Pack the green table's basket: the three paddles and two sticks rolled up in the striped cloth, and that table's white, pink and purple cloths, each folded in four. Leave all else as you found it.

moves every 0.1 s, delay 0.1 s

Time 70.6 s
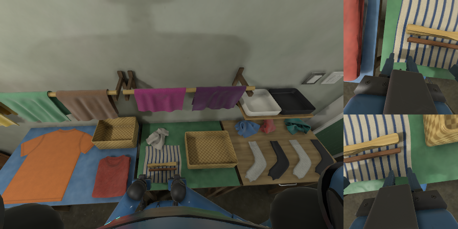C552 R505719295498591542600501504036e573650229 L458718295499591541600501501036e425644202 E497552

R499504500 L500506500501498499500
R500503500 L500504500
hold
R500500500
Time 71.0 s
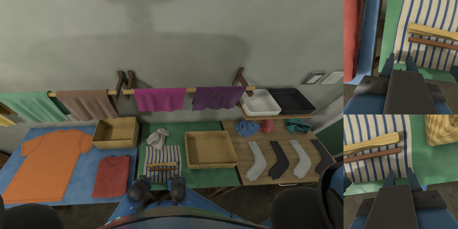C552 R505720296498591542600501504036e572650230 L458720295499591542600499504036e425644202 E497552

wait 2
R500501500 L500501500
R500502500500500499500 L500502501
R500503501 L500503501
R499503501 L500503501
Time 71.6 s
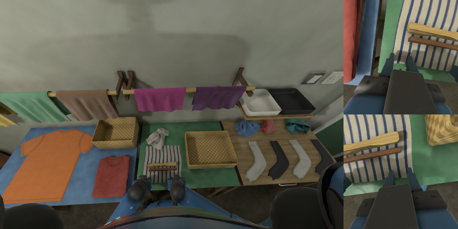C552 R505721296499591542600500504036e572650230 L458721295499591542600499504036e425644202 E497552

R500503500 L500503501
R500503500 L500503501
L500502501500500501500
hold
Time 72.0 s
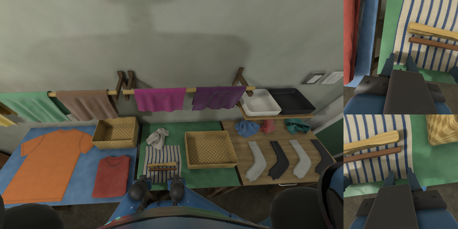C552 R504722296499591542600500504036e571650230 L458722296499591542600500504036e425644203 E497552

hold
R500500500
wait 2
R500501501 L500501500
L500502501
L500502501
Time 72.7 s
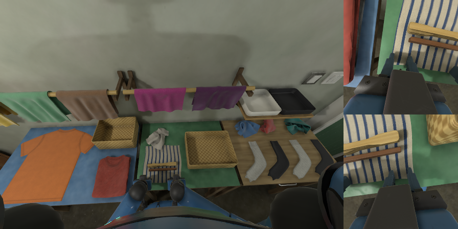C552 R504723296499591542600500504036e571651230 L458723296498591542600500504036e425645203 E497552

L500502501
R500501500
R499501500500500500495 L501502500500500500494
R498501501 L502503501
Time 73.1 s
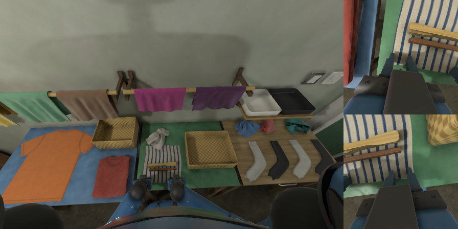C552 R504723296499591542600500504036e571651231 L458723297498591542600500504036e426645204 E497552

R498501501500500500490 L502503501500500500490
R498501500 L502503500
R498501500500500500490 L501503499499500500495
R498501500500500500495 L502503500
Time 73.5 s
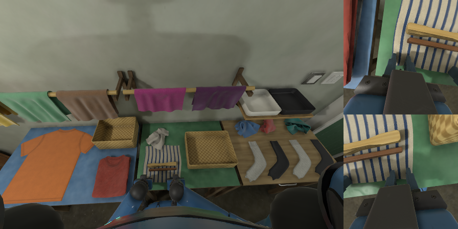C552 R503723297499591542600500504026e570651231 L459723297498590543600500504026e425645205 E497552

R498502501500500500490 L502503500500500500496
R498502501500500500490 L502503500500500500500
R498501500500500500490 L501503499499500500495
R498501500 L502503500
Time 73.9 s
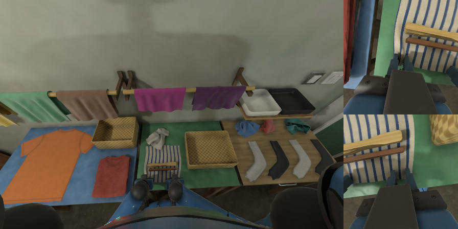C552 R502723297499590543600500504026e570651232 L460723297498590543600500504018e425645205 E497552

R498502500499500500492 L502503500500500500496
R498502500 L502503500
R498502500500500500500 L502503499499500500497
R497502500 L502503499
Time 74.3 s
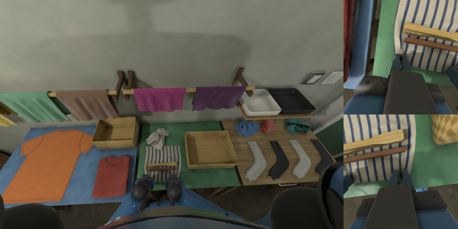C552 R502723297499591542600500504016e569651232 L461723297498590543600500504009e424645206 E497552

L502504500
R498502501500500500495 L502503500
hold
hold
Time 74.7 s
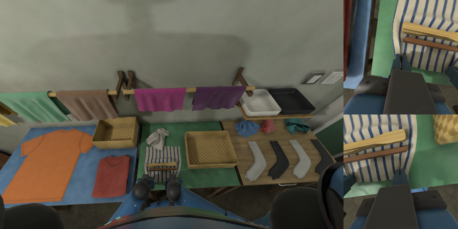C552 R500723297499590543600500504002e569651233 L462723297498591542600500504007e424646207 E497552

R500502500
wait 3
R500499502496500500500 L500500500497500500500
R500495503493500500500 L499496500494500500500
R500492504492500500500 L499492502492500500500
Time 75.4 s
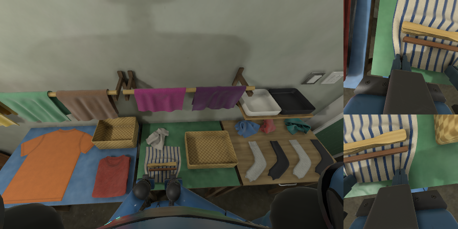C552 R500723297499591541600500504002e568652233 L462723297498591541600500504007e424646207 E497552

R500491504491500499500 L500491502491500499500
R500491504491500499500 L500491502491500499500
R500491504491500499500 L500492503491500500500
R500493505490500499500 L500493505490500500500
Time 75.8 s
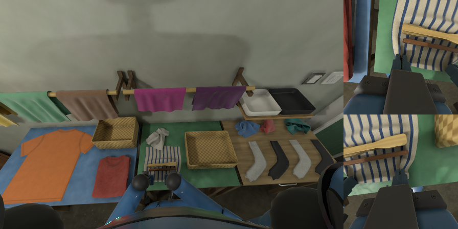C552 R500719298499596528600500504002e563652233 L462719298499596529600500504007e430648210 E497552

R500494506490500500500 L500494506490500500500
R500495506490500500500 L499494507490500500500
R500494506490500499500 L499494507490500499500
R499494507489500499500 L500495508489500499500
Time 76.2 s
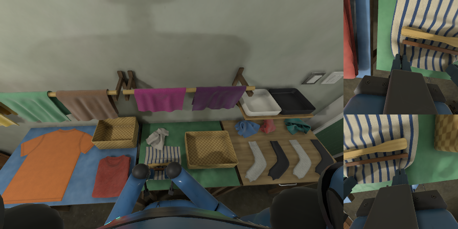C552 R500716301499599513600500504002e557653236 L462716300499599514600500504007e435651217 E497552

R499495508489500499500 L500496508488500500500
R500496510488500499500 L499496510488500500500
R500496510487500499500 L499496510488500500500
R499497510488500499500 L500496510487500500500
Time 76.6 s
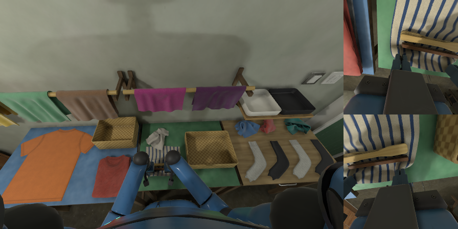C552 R500714304500600498600500504002e550654244 L462715303500600499600500504007e440653229 E497552

R499498510489500499500 L500497510488500499500
R500498510489500499500 L500499510489500499500
R500499509489500500500 L499500509489500500500
R500501508490500500500 L499500508490500500500
